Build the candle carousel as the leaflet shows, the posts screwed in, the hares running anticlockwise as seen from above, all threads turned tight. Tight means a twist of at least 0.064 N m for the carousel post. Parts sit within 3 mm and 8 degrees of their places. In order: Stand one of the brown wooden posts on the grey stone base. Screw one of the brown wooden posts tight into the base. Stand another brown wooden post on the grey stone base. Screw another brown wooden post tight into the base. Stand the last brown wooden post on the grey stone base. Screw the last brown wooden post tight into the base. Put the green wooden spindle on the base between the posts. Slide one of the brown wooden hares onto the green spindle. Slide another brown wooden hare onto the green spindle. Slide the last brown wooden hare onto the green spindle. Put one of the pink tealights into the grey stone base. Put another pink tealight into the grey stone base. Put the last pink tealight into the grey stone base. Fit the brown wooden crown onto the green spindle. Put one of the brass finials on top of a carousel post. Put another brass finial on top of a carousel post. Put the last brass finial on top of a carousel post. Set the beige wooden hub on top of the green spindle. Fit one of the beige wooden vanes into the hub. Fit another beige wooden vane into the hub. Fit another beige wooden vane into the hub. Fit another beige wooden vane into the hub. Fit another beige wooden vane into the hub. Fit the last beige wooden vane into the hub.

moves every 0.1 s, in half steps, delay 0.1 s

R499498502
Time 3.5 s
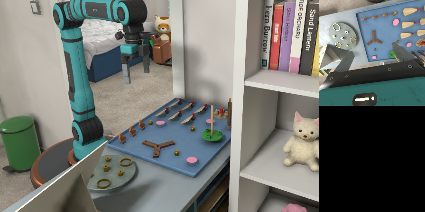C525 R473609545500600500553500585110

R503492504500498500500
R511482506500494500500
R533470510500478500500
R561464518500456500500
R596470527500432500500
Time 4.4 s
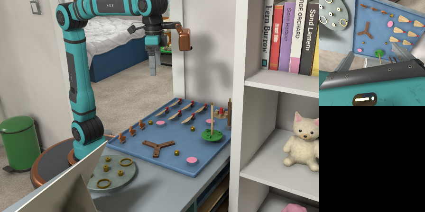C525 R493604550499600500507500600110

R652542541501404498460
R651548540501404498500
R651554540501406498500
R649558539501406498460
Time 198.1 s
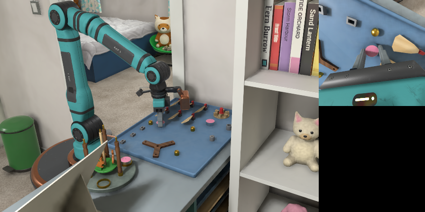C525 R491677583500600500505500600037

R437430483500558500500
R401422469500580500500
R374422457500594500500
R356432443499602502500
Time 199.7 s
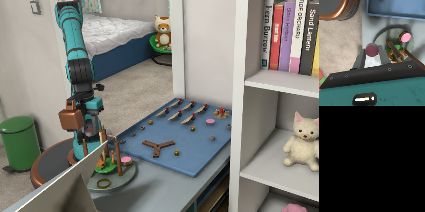C525 R427652521501600500595500468037

R493588422
R498582461
R499562484
R499534497
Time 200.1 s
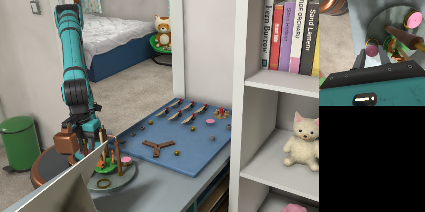C525 R426665508500600500595500468037

hold
hold
hold
hold
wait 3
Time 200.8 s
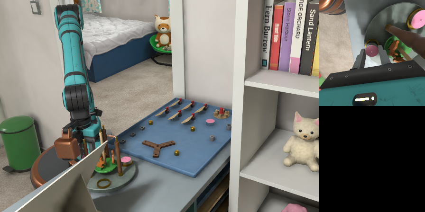C525 R426669508500600500595500468037

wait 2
R499502502
R502506501
R502514501
R502516501
R499518502
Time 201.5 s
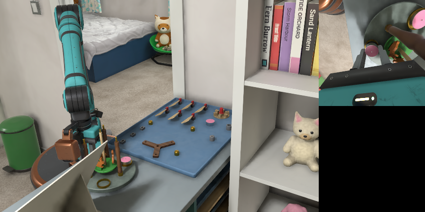C525 R426670508500600500595500468037

R498518504
R498514504
R501510503
hold
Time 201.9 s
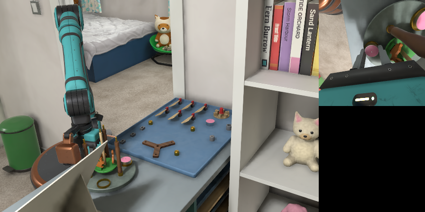C525 R426673508500600500595500468037

R501502503
hold
R499498502
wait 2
R499498502500500500510
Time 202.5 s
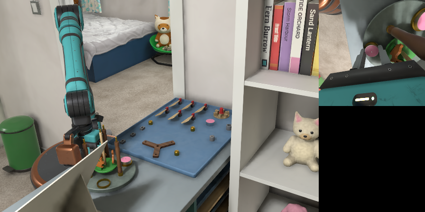C525 R426674508500600500595500468037

R499498502500500500508
hold
hold
R501490503
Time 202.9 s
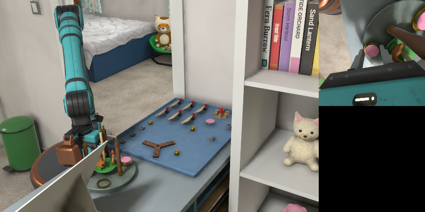C525 R426674508500600500595500468045

R501478503
R500450504
R498416504
R503380508500502500500
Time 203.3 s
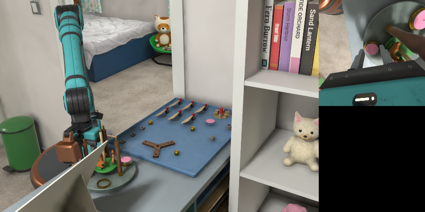C525 R426670508500600500595500468045

R507354517500504500500
R518350539500508500500
R532362564500516500500
R551386592500524500500
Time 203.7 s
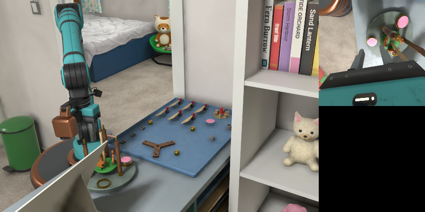C525 R428648511500600500594500465045

R572416614500530500500
R589444627501534498500
R601468631501534498500
R612486628503534499509
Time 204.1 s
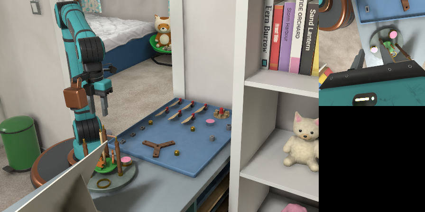C525 R440634529500600499587500450045

R622500622503534499500
R631512613503534499500
R636520607501532498500
R643526599501530498500
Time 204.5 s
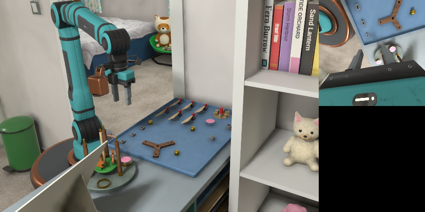C525 R457634546500600500577500436054

R647530590501530498500
R652536581501530498500
R654540573501528498500
R656542568501528498500
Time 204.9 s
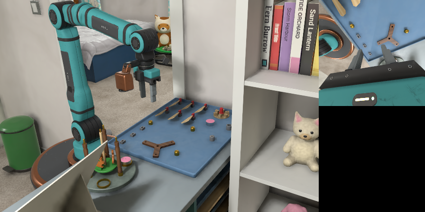C525 R484639563499600499562500422054

R657546561501528498500
R658548555501528498500
R659552549501528498500
R659558542501526498500
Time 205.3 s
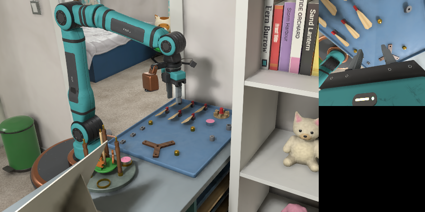C525 R509646573499600499549500413054

R657566536501528498500
R644574530501524498500
R625580524501520498500
R593576517501514498500
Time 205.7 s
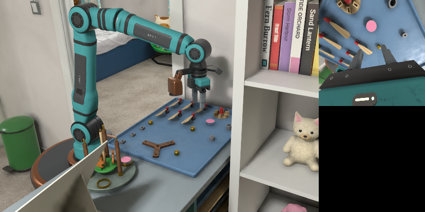C525 R535657579499600499535500406054

R557562512
R529542506501504498500
hold
hold
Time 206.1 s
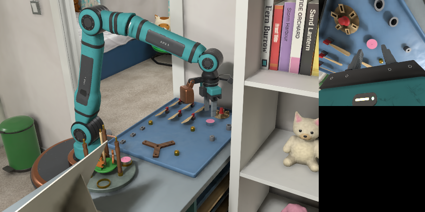C525 R544667580499600500531500405054

hold
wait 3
R498504499
R498512499
R498526499
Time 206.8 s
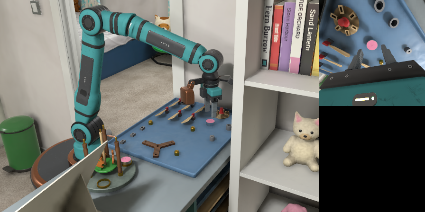C525 R545667580500600500531500405054

R498536499501500498500
R498540499
R497538501
R497530501
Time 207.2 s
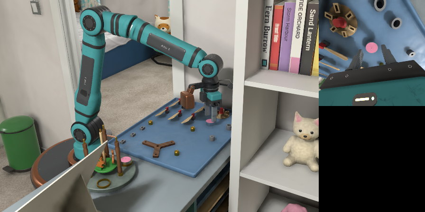C525 R545673580500600500531500405054

R497520501
hold
R498502499
hold
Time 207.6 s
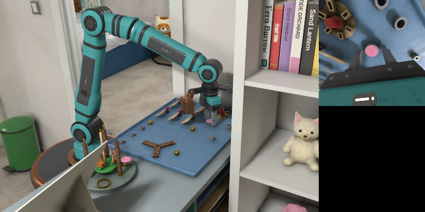C525 R545677580500600500531500405054

R498498499498500499478
hold
hold
R499498502500500500500
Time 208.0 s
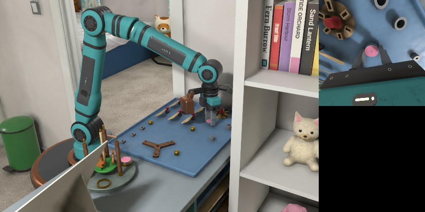C525 R545678580500600500531500405037

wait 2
R496486500
R493472496
R484442487
R471418474
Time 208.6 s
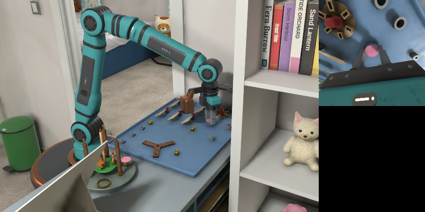C525 R544676580500600500531500405037

R451396452500502500500
R431390433
R414394417500504500500
R404404407
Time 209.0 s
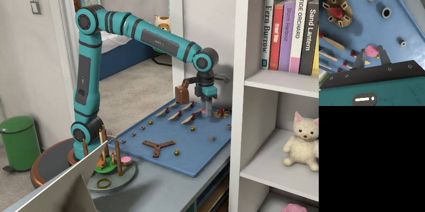C525 R538661573501600500530500405037

R397414399499504502500
R392422395499504502500
R389430393499504502500
R387436392499504502500
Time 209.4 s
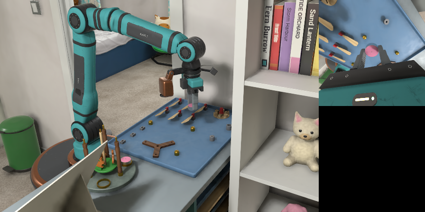C525 R522647557501600500528500404037

R385442391499504502500
R384446388499504502500
R383450387497504501500
R383456387497504501500
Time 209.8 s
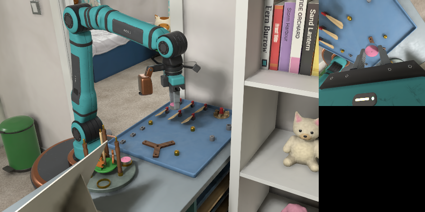C525 R506638542501600501527500404037

R381462386497504501500
R382468385499504502500
R380474384499504502500
R380482384499504502500
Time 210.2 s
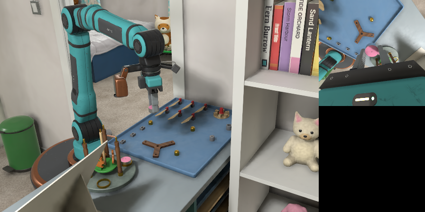C525 R484630520501600500524500403037

R380492384499504502500
R380502384499504502500
R384520386499504502500
R388538390499504502500
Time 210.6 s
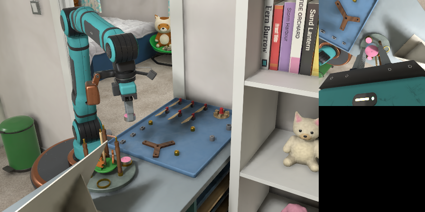C525 R465628501501600501522500402037

R399566403497504501500
R415592420
R439622444
R462640465499502502500
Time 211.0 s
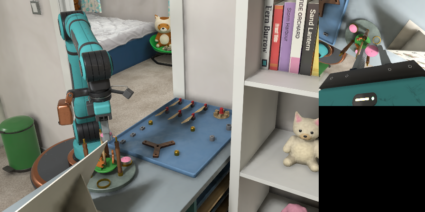C525 R448637484501600500520500402037

R480642483
R492630494
R497596501
R499562502
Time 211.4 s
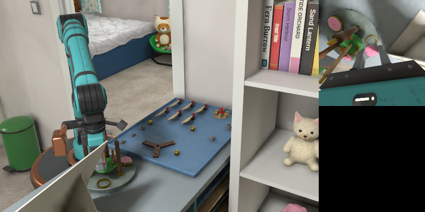C525 R443660479500600501519501402037

R501532503
hold
hold
hold
